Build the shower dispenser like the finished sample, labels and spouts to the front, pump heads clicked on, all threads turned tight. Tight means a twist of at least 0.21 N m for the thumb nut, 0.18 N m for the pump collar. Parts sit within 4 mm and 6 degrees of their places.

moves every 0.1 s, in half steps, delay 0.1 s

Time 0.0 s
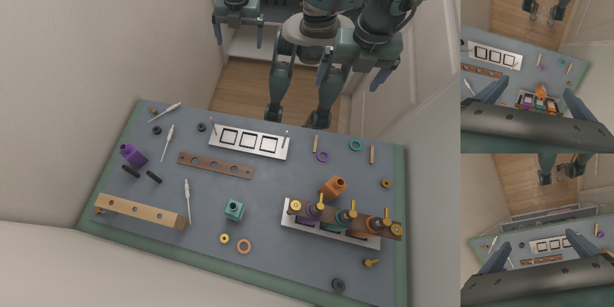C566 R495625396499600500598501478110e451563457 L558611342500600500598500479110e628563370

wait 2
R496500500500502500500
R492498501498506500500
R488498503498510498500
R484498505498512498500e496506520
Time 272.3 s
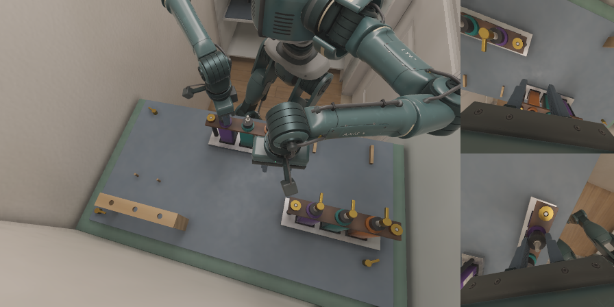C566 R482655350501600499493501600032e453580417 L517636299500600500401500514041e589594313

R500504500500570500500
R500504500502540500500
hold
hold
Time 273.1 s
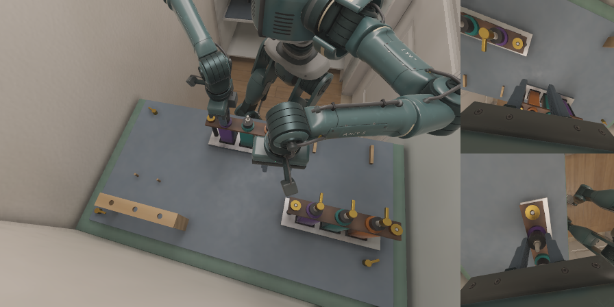C566 R482655350501600499508501600034e453580417 L517636299500600500401500514041e589594313

R500504500500386500500
R500500500500382500500
R500498500498382500500e490514501
R500500500498382500500
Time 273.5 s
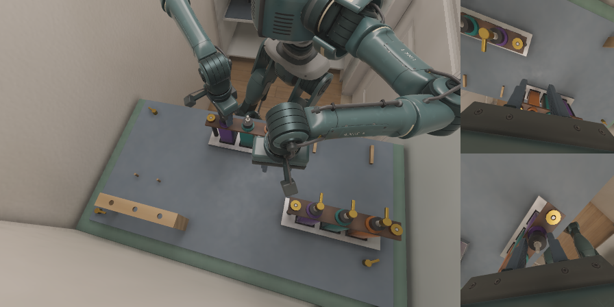C566 R482656350501600499428501569040e450585417 L517636299500600500401500514041e589594313

R500500500500384502500
R500500500500384502500
R500500500500382500500
R500500500500382500500
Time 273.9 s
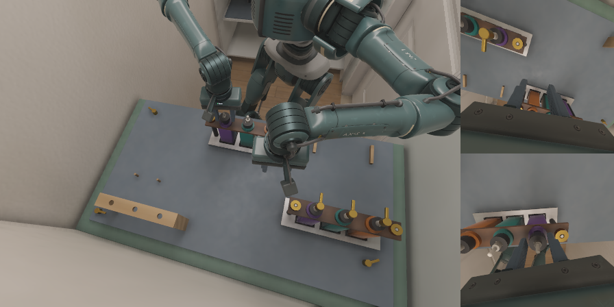C566 R482656350500600499401500487040e449589417 L517636299500600500401500514041e589594313

R498500500500384500500
R498500500500382500500
R500500500500382500500
R500500500500384500500e498508500
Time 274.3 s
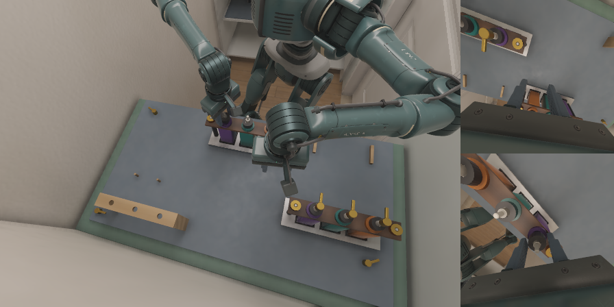C566 R482656350500600499448500415040e447593417 L517636299500600500401500514041e589594313

R500502500500384500500
R500500500500382500500
R500500500500382500500
R500500500500384500500
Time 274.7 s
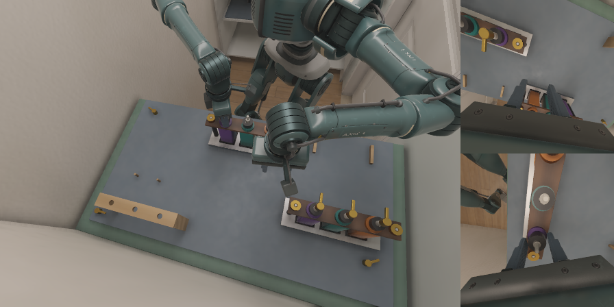C566 R481656350500600499533499406040e446595417 L517636299500600500401500514041e589594313

R502500500500382500500
R500500500500388500500
R500500500500410500500
R500500500500436500500
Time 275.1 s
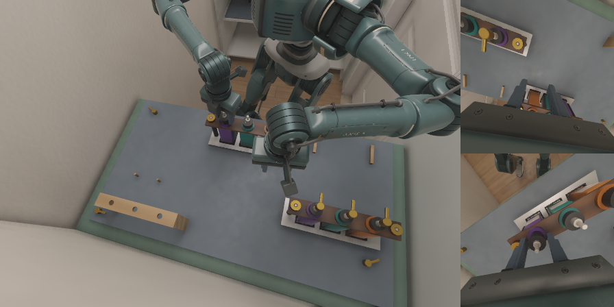C566 R482656350501600499591499459040e446598417 L517636299500600500401500514041e589594313

R500500500500470500500
R500500500500504500487
R500500500500552500500
R500500500500596500500e504484498
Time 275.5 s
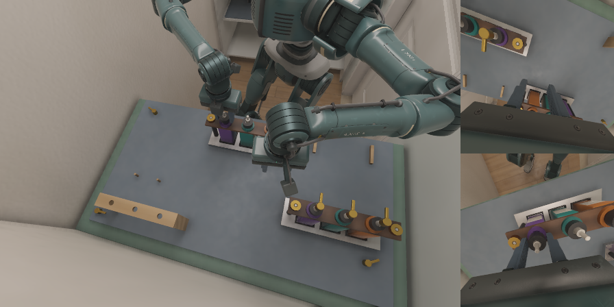C566 R481656350501600499590499456033e446598417 L517636299500600500401500514041e589594313

R500500500500614500500
R500500498500616500500
R500500498500618500493
R500502500500618500504
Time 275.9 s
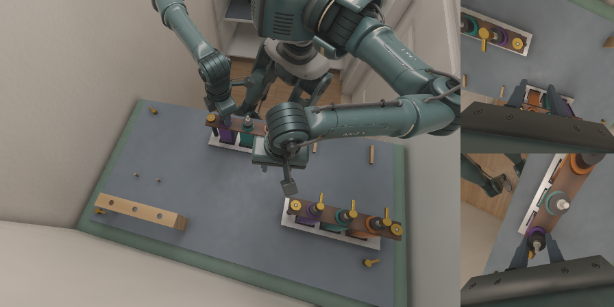C566 R481656350500600500523500403032e447595417 L517636299500600500401500514041e589594313

R500502500500618500500
R500502500500618500500
R500502500498616500500
R502502500498618500500
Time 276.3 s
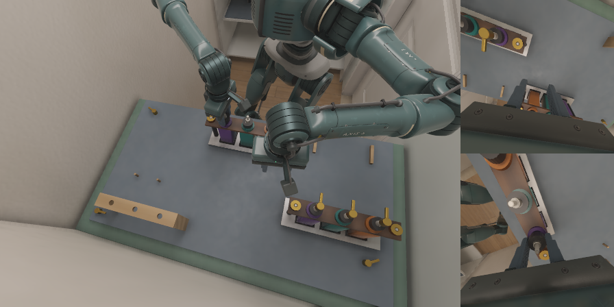C566 R482656350500600499439500421032e447592417 L517636299500600500401500514041e589594313

R500502498500618498500e506482500
R500502498500616498500
R500502500500618500500
R502502500500618500500
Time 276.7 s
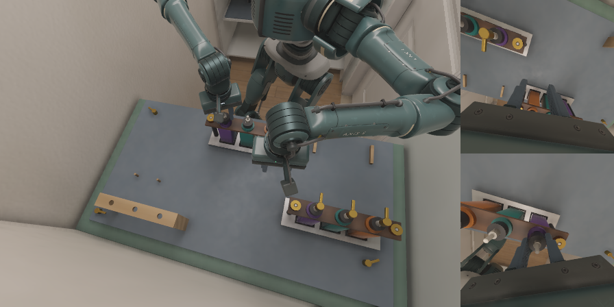C566 R481656350500600499400500498032e449588417 L517636299500600500401500514041e589594313

R502502500500616498500
R502502500500616498500
R502502500500618498500
R500502498500618500500
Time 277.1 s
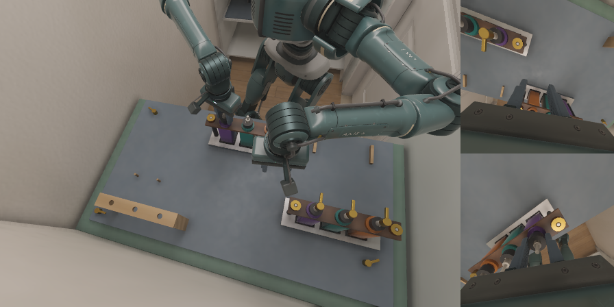C566 R482656350500600500436501577032e450585417 L517636299500600500401500514041e589594313

R500502498500618500500
R500502498498614500500
R500502498498590500500
R500502498498564498500e510482501
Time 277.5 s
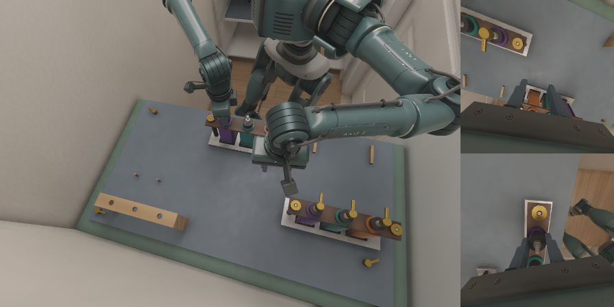C566 R482656350500600500511500599032e453580417 L517636299500600500401500514041e589594313

R500502498500534500500
R500500498500510500500
hold
hold
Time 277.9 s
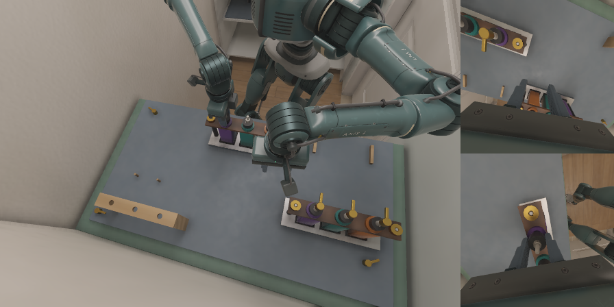C566 R482656350501600500526500597032e454579417 L517636299500600500401500514041e589594313

R500502500498496500510
R500502500498486500508
R500500500500446500500
R500500500500404500500
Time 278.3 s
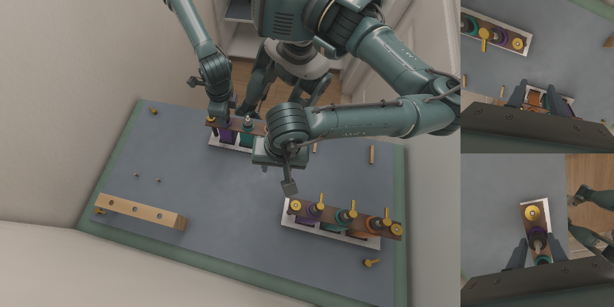C566 R482656350501600499507500600040e453580417 L517636299500600500401500514041e589594313

R500500500500386500500
R500500500500384500500
R498500500500384500500
R498500500498384500500
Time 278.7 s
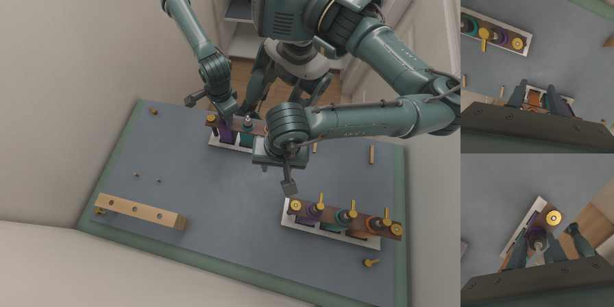C566 R482656350501600500428501570040e450585417 L517636299500600500401500514041e589594313

R500500500498382500500
R500500500500382500500
R500500500500384500500
R500500500500384500500
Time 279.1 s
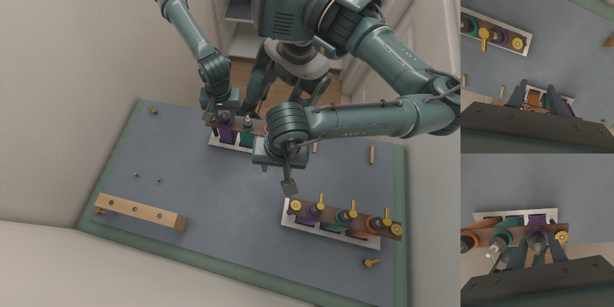C566 R482656350501600500401501487040e448590417 L517636299500600500401500514041e589594313

R500500500498384500500e496510500
R500500500498384500500
R500500500500382500500
R500500500500384500500
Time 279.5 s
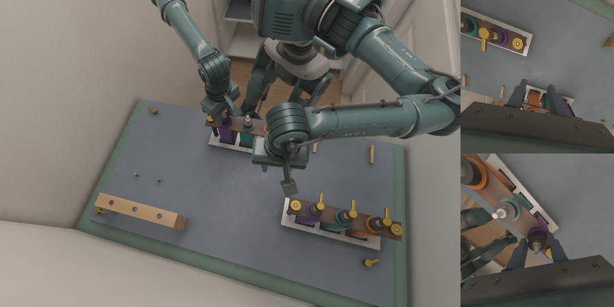C566 R481656350501600499448500415040e447593417 L517636299500600500401500514041e589594313

R500500500500384502500
R500500500500382500500
R502500500500382500500
R500500500500382500500
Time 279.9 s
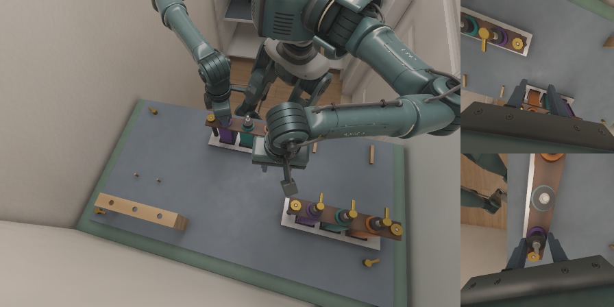C566 R482656350501600499534499406040e446596417 L517636299500600500401500514041e589594313

R500500500500384500500
R500500500500388500500e500502500
R500500498500410500500
R500500500500436500500
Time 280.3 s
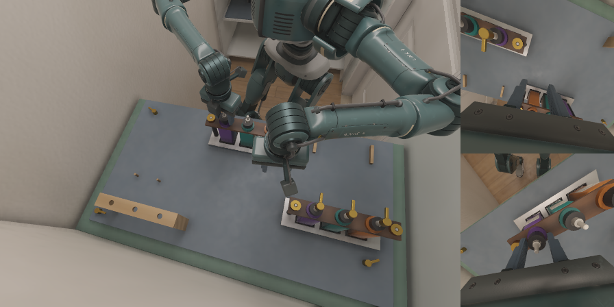C566 R481656350501600500591499459040e446597417 L517636299500600500401500514041e589594313

R500502500500470500500
R500500500500504500487
R500500500500552500500
R500500500500594500500
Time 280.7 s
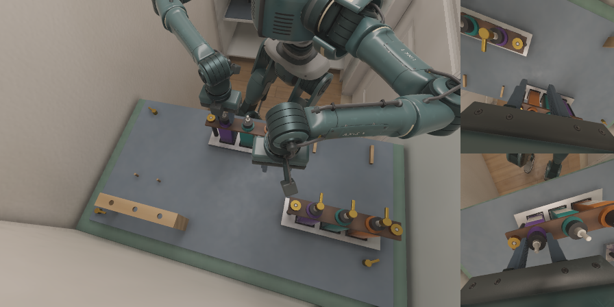C566 R481656350501600500590499456033e446598417 L517636299500600500401500514041e589594313

R500502500500614500500
R500502500500618500500
R500502500500618500493
R502502500500618500504
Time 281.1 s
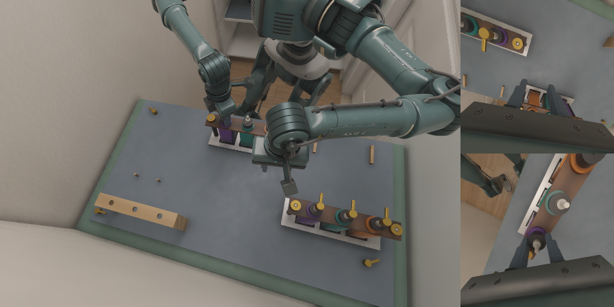C566 R481656350501600499524499403032e446596417 L517636299500600500401500514041e589594313

R502502498500618500500
R502502498500618498500
R500502500500618498500
R500502498500618500500e506482500
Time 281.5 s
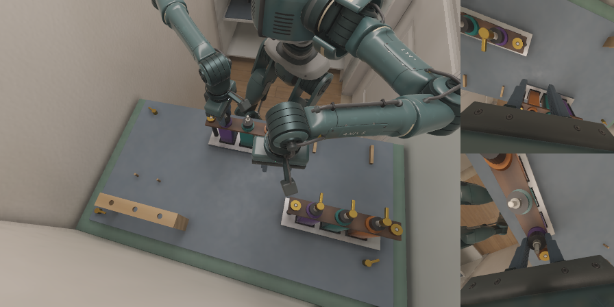C566 R481656350501600499439500421032e447593417 L517636299500600500401500514041e589594313

R500502498500618500500
R500502498500616500500
R500502498500618498500
R500502498500616498500
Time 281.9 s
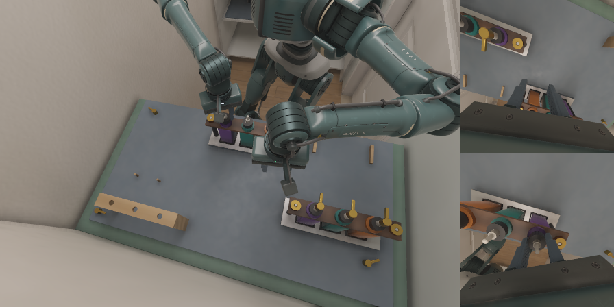C566 R481656350500600500400500499032e448589417 L517636299500600500401500514041e589594313

R502502498500616500500
R502502498500618500500
R500502498498618498500
R500502498498616498500e510476503
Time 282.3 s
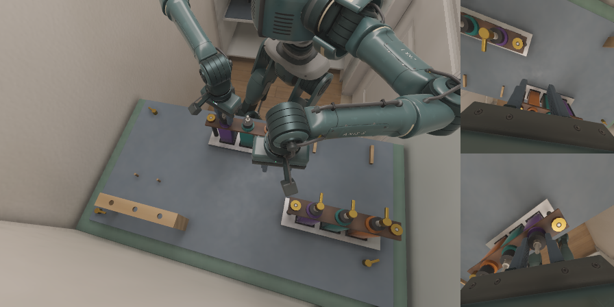C566 R482657350500600500436500577032e450586417 L517636299500600500401500514041e589594313

R500502500498616498500
R500502498498614500500
R500502498500590500500
R500502498500564500500
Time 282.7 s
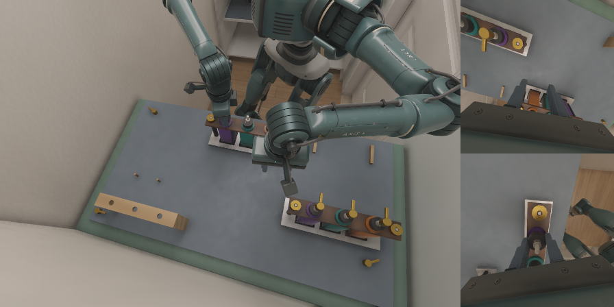C566 R482657350500600500511500599032e453581417 L517636299500600500401500514041e589594313

R500502500498534500500
R500502500498512500500
hold
hold
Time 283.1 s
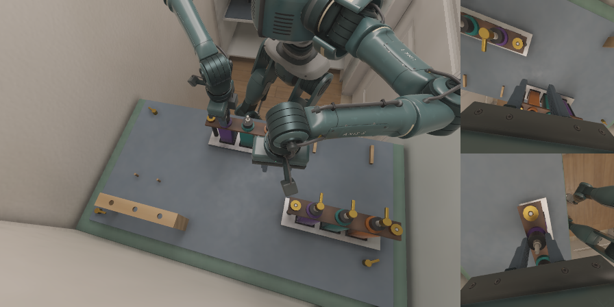C566 R482657350500600499527500596032e454580417 L517636299500600500401500514041e589594313

R498502498500494500510
R498502498500484500508
R500500500500446500500
R500498500500404500500
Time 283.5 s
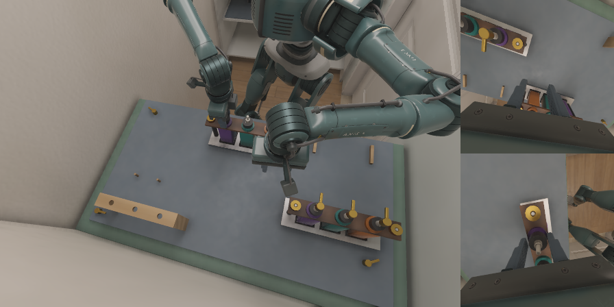C566 R482657350500600500508500600040e453581417 L517636299500600500401500514041e589594313

R500500500500386500500
R500500500500384500500
R500500500500382500500
R500500500500382500500
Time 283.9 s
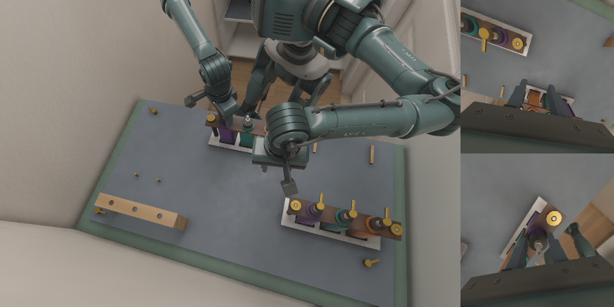C566 R482657350500600500428501570040e450586417 L517636299500600500401500514041e589594313

R500500500500382500500
R500500500500382500500
R500500500500384500500e492512503
R500502500500384500500
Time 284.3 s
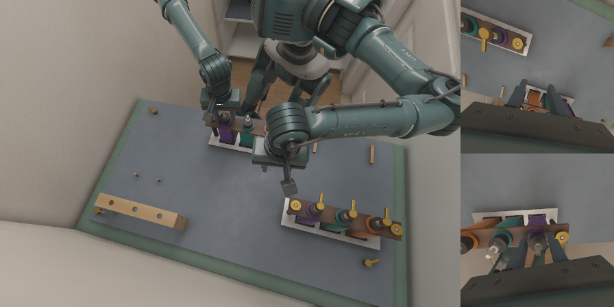C566 R482657350500600499401500488040e448590417 L517636299500600500401500514041e589594313

R500500500500382500500
R500500500500382500500
R500500500500382500500
R500500500500382500500
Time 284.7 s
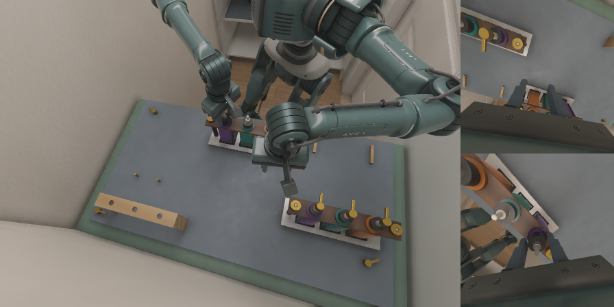C566 R482657350500600499448500415040e447594417 L517636299500600500401500514041e589594313

R500500500500384500500
R500500500500384500500
R500502500500382500500e498504502
R500500500500382500500
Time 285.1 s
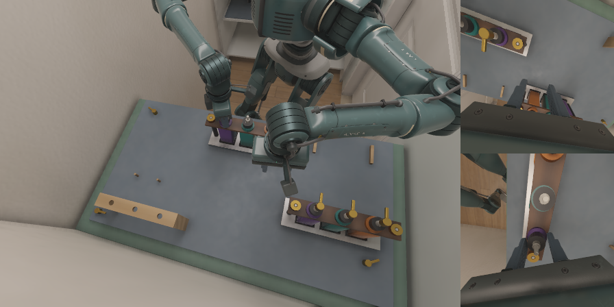C566 R482657350501600499534499406040e446596417 L517636299500600500401500514041e589594313

R500500500500384500500
R500500500500388500500
R500500500500408500500
R500500500500438500500
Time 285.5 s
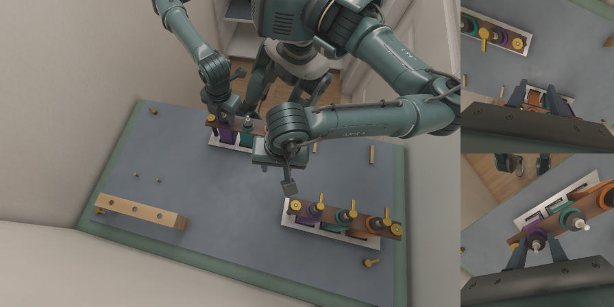C566 R481657350501600499591499460040e446598417 L517636299500600500401500514041e589594313

R500500500500470500500
R500500500500504500487
R500500500500552500500
R500500500500596500500
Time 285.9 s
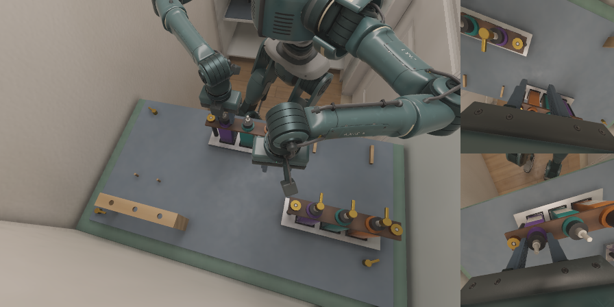C566 R481657350501600499590499456033e446598417 L517636299500600500401500514041e589594313

R500500500500614500500
R500500500500616500500
R500500500500618500493
R502500500500618498504
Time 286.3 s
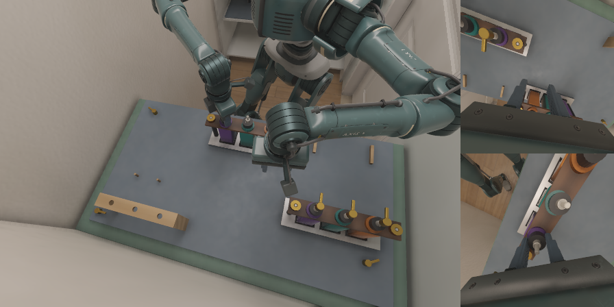C566 R481657350500600499523499403032e446596417 L517636299500600500401500514041e589594313

R502500498500618498500e504486500
R502502498500616498500
R500502498500616500500
R500502498500616500500
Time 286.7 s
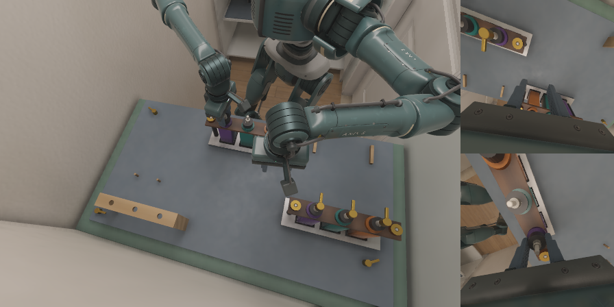C566 R481657350500600499439500420032e447593417 L517636299500600500401500514041e589594313

R500502498500618498500
R500502498500618498500
R502502498500618500500e508478501
R502502498498616500500
